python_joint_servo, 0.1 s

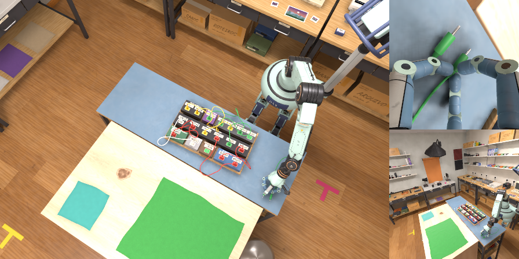R joints -22 39 95 -72 22 157, 610 177 6, 55 -10 -83, 23 -93 27, 8, tips 0 -10 132, 12 7 132, -10 8 132. Torso joints 255. Base. Camera 1089 -25 1626, -34 -18 -92, -51 86 2
arm.servo_j([-0.385, 0.686, 1.658, -1.254, 0.376, 2.746])
arm.gripper.move(0.008)
arm.move_thumb(0.000, -0.010, 0.132)
arm.move_index(0.012, 0.007, 0.132)
arm.move_middle(-0.010, 0.008, 0.132)
torso.move(0.255)
base.move(0.000, 0.000, 0.000)

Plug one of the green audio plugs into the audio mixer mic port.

arm.servo_j([-0.383, 0.699, 1.649, -1.265, 0.386, 2.752])
arm.gripper.move(0.000)
arm.move_thumb(0.000, -0.008, 0.130)
arm.move_index(0.007, 0.004, 0.129)
arm.move_middle(-0.006, 0.003, 0.129)
